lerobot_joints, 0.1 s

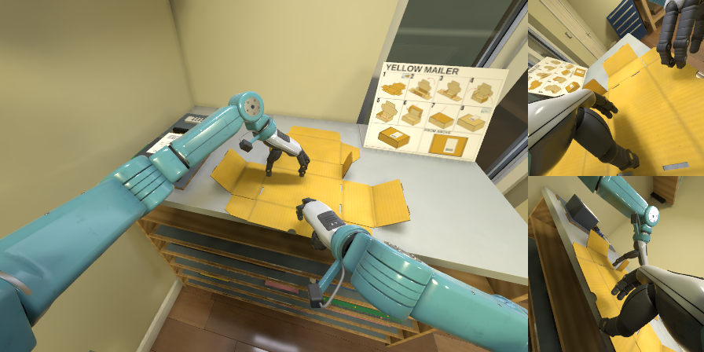R joints 55 29 -68 135 9 -83 50, 441 -15 914, 34 11 -93, 79 51 35, 47, tips 15 16 124, 21 78 125, 4 78 125. L joints 76 17 -49 64 77 -77 -39, 613 69 920, 0 -1 -100, -28 96 -1, 81, tips 15 1 124, 21 -95 126, 4 -95 125. Torso joints 255. Base. Head 14 43. Camera 170 21 1315, 71 18 -68, 25 -97 0
{"right_j1.pos": 54.6, "right_j2.pos": 29.1, "right_j3.pos": -68.2, "right_j4.pos": 135.3, "right_j5.pos": 8.8, "right_j6.pos": -82.7, "right_j7.pos": 50.2, "right_grip.pos": 49, "right_thumb_x.pos": 14.9, "right_thumb_y.pos": 15.7, "right_thumb_z.pos": 124.0, "right_index_x.pos": 21.1, "right_index_y.pos": 77.7, "right_index_z.pos": 125.2, "right_middle_x.pos": 4.3, "right_middle_y.pos": 78.2, "right_middle_z.pos": 125.3, "left_j1.pos": 75.9, "left_j2.pos": 16.7, "left_j3.pos": -49.4, "left_j4.pos": 64.2, "left_j5.pos": 77.2, "left_j6.pos": -77.4, "left_j7.pos": -38.9, "left_grip.pos": 84, "left_thumb_x.pos": 14.9, "left_thumb_y.pos": 1.1, "left_thumb_z.pos": 124.3, "left_index_x.pos": 21.4, "left_index_y.pos": -94.9, "left_index_z.pos": 125.6, "left_middle_x.pos": 3.6, "left_middle_y.pos": -94.5, "left_middle_z.pos": 125.3, "t1.pos": 255.2, "forward.pos": 0.0, "left.pos": 0.0, "turn_left.pos": 0.0, "pan.pos": 14.4, "tilt.pos": 42.9}

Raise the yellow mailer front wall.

{"right_j1.pos": 54.6, "right_j2.pos": 29.2, "right_j3.pos": -68.2, "right_j4.pos": 135.3, "right_j5.pos": 8.9, "right_j6.pos": -82.7, "right_j7.pos": 50.2, "right_grip.pos": 49, "right_thumb_x.pos": 15.0, "right_thumb_y.pos": 16.1, "right_thumb_z.pos": 123.9, "right_index_x.pos": 20.8, "right_index_y.pos": 77.1, "right_index_z.pos": 125.2, "right_middle_x.pos": 4.3, "right_middle_y.pos": 78.0, "right_middle_z.pos": 125.2, "left_j1.pos": 73.7, "left_j2.pos": 16.0, "left_j3.pos": -49.8, "left_j4.pos": 62.8, "left_j5.pos": 76.4, "left_j6.pos": -75.1, "left_j7.pos": -41.4, "left_grip.pos": 91, "left_thumb_x.pos": 15.2, "left_thumb_y.pos": 4.3, "left_thumb_z.pos": 124.3, "left_index_x.pos": 21.3, "left_index_y.pos": -97.2, "left_index_z.pos": 125.5, "left_middle_x.pos": 3.7, "left_middle_y.pos": -98.1, "left_middle_z.pos": 125.2, "t1.pos": 255.2, "forward.pos": 0.0, "left.pos": -0.1, "turn_left.pos": 0.0, "pan.pos": 14.4, "tilt.pos": 42.9}
